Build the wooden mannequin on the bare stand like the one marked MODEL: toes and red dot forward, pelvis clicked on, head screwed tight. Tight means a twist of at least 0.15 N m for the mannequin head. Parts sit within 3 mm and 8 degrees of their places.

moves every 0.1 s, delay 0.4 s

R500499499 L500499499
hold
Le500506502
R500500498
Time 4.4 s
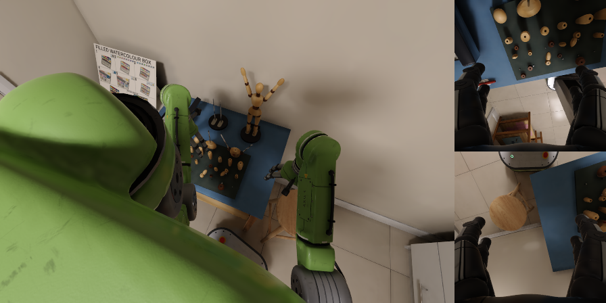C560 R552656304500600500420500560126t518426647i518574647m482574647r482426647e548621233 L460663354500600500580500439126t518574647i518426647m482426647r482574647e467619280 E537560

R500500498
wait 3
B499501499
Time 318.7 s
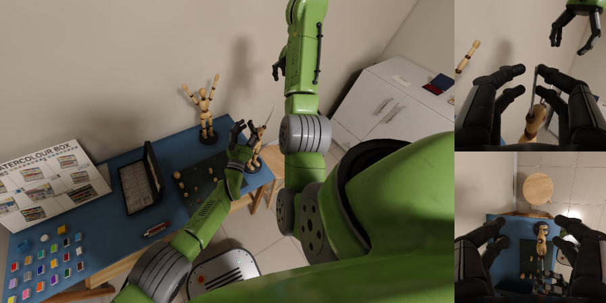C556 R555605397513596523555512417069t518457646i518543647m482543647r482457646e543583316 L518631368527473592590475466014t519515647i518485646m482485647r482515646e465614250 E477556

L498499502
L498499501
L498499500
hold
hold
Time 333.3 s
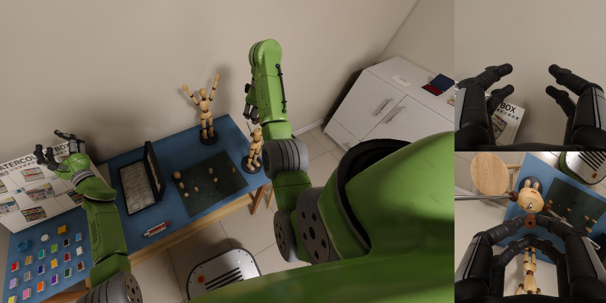C556 R527634382500600500442500419013t518486646i518514646m482506643r482494644e535598310 L357621341430473566572475565051t519534647i518466646m482466647r482534646e441619236 E477556

R500499498
hold
hold
hold
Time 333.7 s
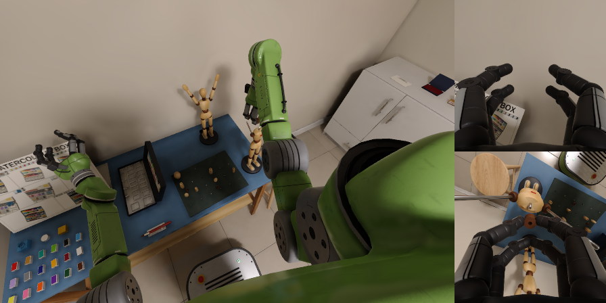C556 R526634382500600500442500418013t518486646i518514646m482506643r482494644e535597310 L357621340430473566572475565051t519534647i518466646m482466647r482534646e441619236 E477556

R506501495
R511504491e504499492 Le499501501
R509506492e503500494
R504507496499500500500e501501499
R500507499e500502502
R499507500e499502501
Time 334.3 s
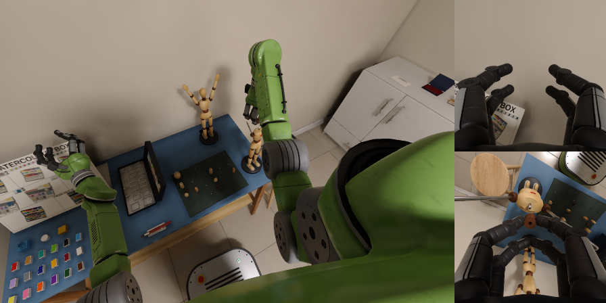C556 R527634381500600500442500418013t518486646i518514646m482506643r482494644e535598309 L357621340430473566571475565051t519534647i518466646m482466647r482534646e441619236 E477556

R500510499e500505498
R500514498e500508497
R501513498
R500510499
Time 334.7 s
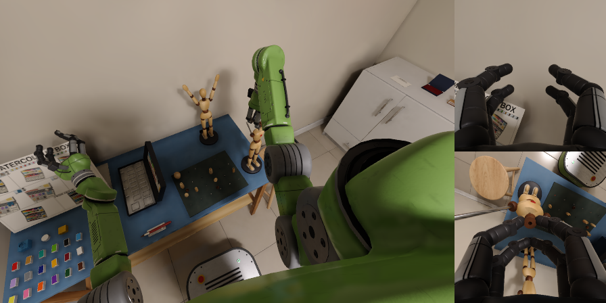C556 R529638380500600499442500418013t518486646i518514646m482506643r482494644e536598307 L357621341430473566571475565051t519534647i518466646m482466647r482534646e441620236 E477556

R500504499
R500501499501500500500 L500500499
hold
hold
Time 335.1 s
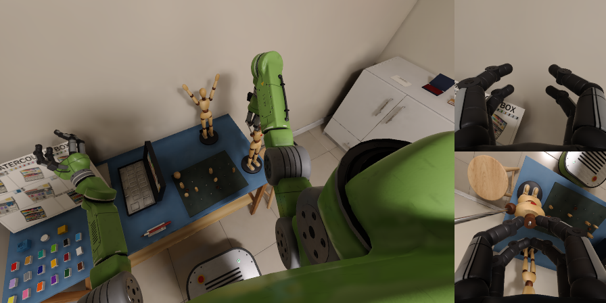C556 R529642380500600499442499418013t518486646i518514646m482506643r482494644e536600306 L357621340430473566571475565051t519534647i518466646m482466647r482534646e441620236 E477556

Rt500507497i500489496m500496498r500504498
Rt500502499i500496499m500499499r500501499
Rt500499500i500501500m500501500r500499500
R500500499t500499500m500501500
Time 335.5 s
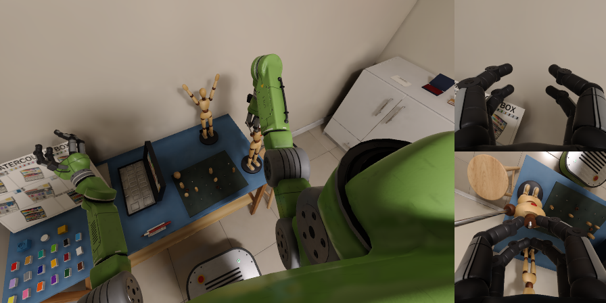C556 R529643380500600500442500418013t518486646i518514646m482506643r482494644e536601306 L357621341430473566571475565051t519534647i518466646m482466647r482534646e441620236 E477556

Rt500498500i500502500m500502500r500498500
Rt500498500i500502500m500502500r500497500
Rt500494500i500506500m500508501r500492501
Rt500495500m500511502r500489502
Rm500511502r500490502
Rr500493502
R500497499m500504501r500496501
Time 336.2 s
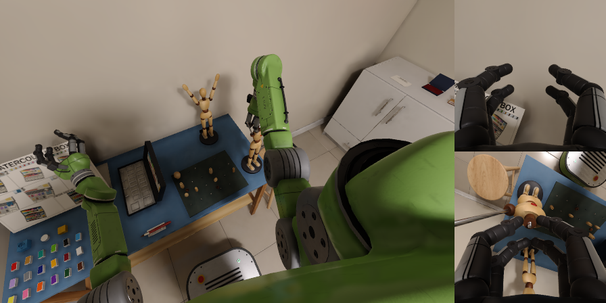C556 R529644380500600500442500418018t518483646i518517647m482508644r482491644e536602306 L357621341430473566571475565051t519534647i518466646m482466647r482534646e441620236 E477556

R500486499m500503501
R500475499r500498500
R500471499
R500476498
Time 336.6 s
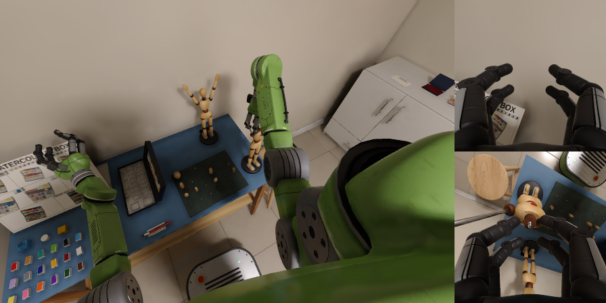C556 R529644380500600500442500418028t518478646i518522647m482519646r482481646e536602306 L357621341430473566571475565051t519534647i518466646m482466647r482534646e441620236 E477556

R500486498
R500494499
hold
hold
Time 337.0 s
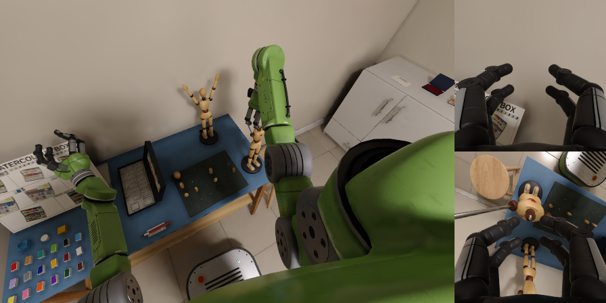C556 R529636380500600500442500418028t518478646i518522647m482522646r482478646e536596307 L357621341430473566571475565051t519534647i518466646m482466647r482534646e441620236 E477556

hold
hold
R494500509500498500500
R484501519500495500500e492493519
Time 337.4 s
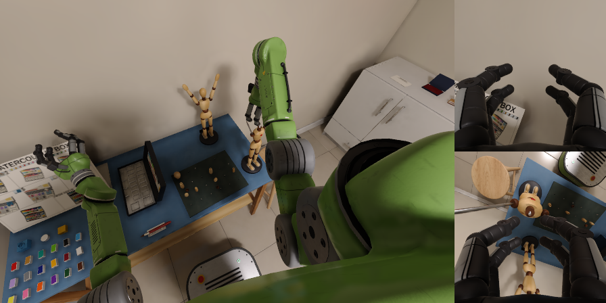C556 R529632380500600500442500418028t518478646i518522647m482522646r482478646e536593307 L357621341430473566571475565051t519534647i518466646m482466647r482534646e441620236 E477556

R469503522501492500500e486493520
R456506515502490500500
R450510498502489500500
R449511481502489501500
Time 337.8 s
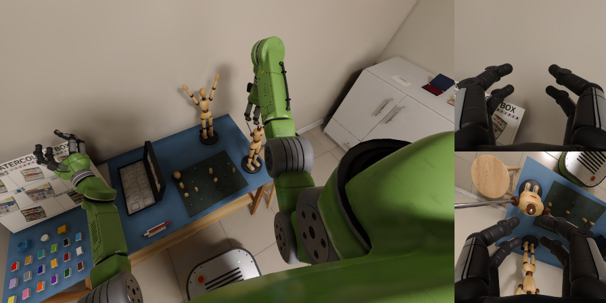C556 R528633383500600499444500417028t518478646i518522647m482522646r482478646e536593309 L357621341430473566571475565051t519534647i518466646m482466647r482534646e441620236 E477556

R452515470501489501500
R456518466500489500500
R461522466499490500500
R465524469499490500500
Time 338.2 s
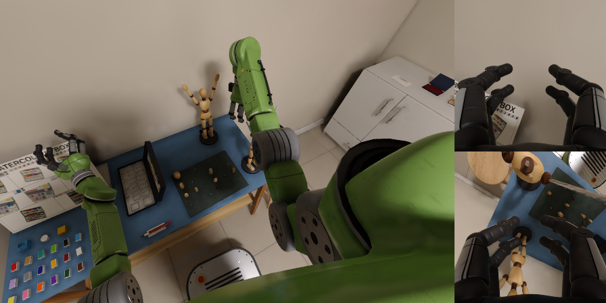C556 R510636385501600500456501410028t518478646i518522647m482522646r482478646e529593313 L357621340430473566571475565051t519534647i518466646m482466647r482534646e441620235 E477556

R474522477499492500500
R483516485499495500500
R492508491499497501500
hold
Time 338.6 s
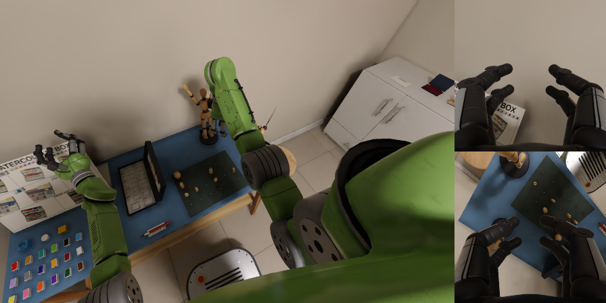C556 R493644373501600501470501405028t518478646i518522647m482522646r482478646e522600305 L357621341430473566571474565051t519534647i518466646m482466647r482534646e441620236 E477556

hold
hold
hold
hold
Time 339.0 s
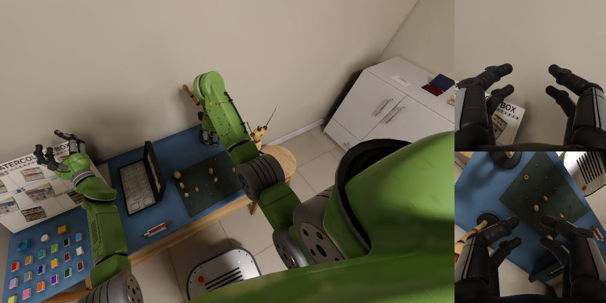C556 R486650367501600500477500403028t518478646i518522647m482522646r482478646e520604301 L357621341430473566571474565051t519534647i518466646m482466647r482534646e441620236 E477556

R501500500
R501500501
hold
hold
hold
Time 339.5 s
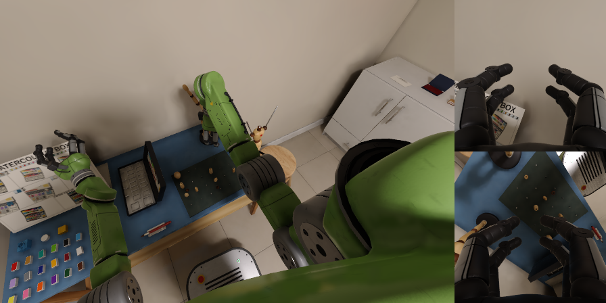C556 R486650367500600500477500403028t518478646i518522647m482522646r482478646e520605301 L357621341430473566571475565051t519534647i518466646m482466647r482534646e441620236 E477556

R501501499 L501501499
R501506499e500506500 L501506499e500505501
R501514499e500513500 L501514499e499511502
R500522499e500519500 L500522499e499517502
R500522499e500520500 L500521499e499520502
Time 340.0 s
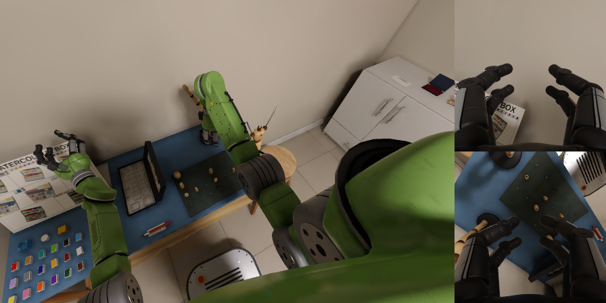C556 R486650368500600500477500403028t518478646i518522647m482522646r482478646e520605301 L357621341430473566571475565051t519534647i518466646m482466647r482534646e441620236 E477556

R501519499e500520500 L500519499e500520501
R501518499e500520500 L501518499e500520501
R501519499e500520501 L501520498e500520501
R501519499e499520501 L501520499e500520501
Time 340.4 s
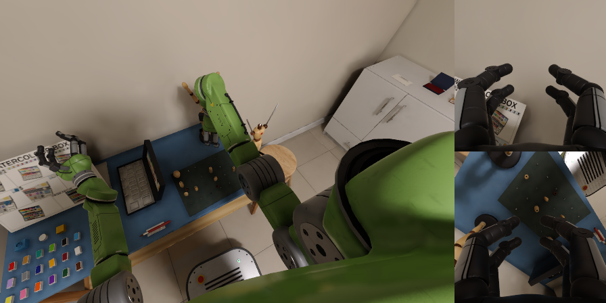C556 R486652368500600500477500403028t518478646i518522647m482522646r482478646e520605301 L357623341430473566572475565051t519534647i518466646m482466647r482534646e441620236 E477556

R501519499e499520501 L501519499e499520501
R501519499e499520501 L501518499e500520501
R500519499e499519501 L501518499e500520501
R500518499e499519501 L500518499e499519501
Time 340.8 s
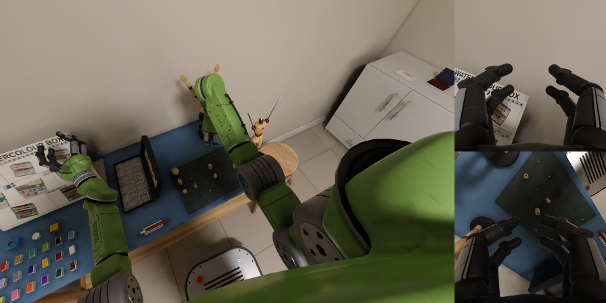C556 R486652368500600500477500403028t518478646i518522647m482522646r482478646e520606301 L357623340430473566572475565051t519534647i518466646m482466647r482534646e441620236 E477556

R501518499e499519501 L500518499e499519501
R501514499e499517501 L501514499e500517501
R501508499e499511502 L501508499e501513500
hold
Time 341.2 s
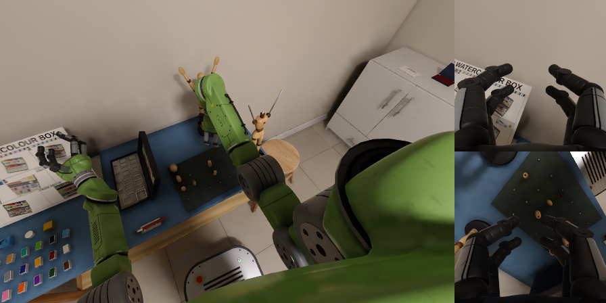C556 R486652368500600500477500403028t518478646i518522647m482522646r482478646e520606301 L357623340430473566571475565051t519534647i518466646m482466647r482534646e441620236 E477556

hold
hold
hold
R490504496500497500500
